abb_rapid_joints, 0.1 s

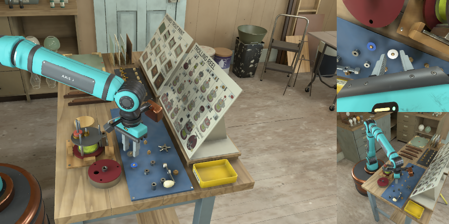R joints 48 12 93 0 75 -62, 541 -524 28, 0 0 -100, -25 97 0, 38. Camera 113 -1252 742, 53 65 -54, 80 -60 6
MoveAbsJ [47.5,12.0,93.1,0.0,75.1,-61.7], vmax, fine, tool0;
g_MoveTo 38.3;

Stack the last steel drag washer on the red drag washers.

MoveAbsJ [47.5,12.0,93.9,0.0,74.2,-61.7], vmax, fine, tool0;
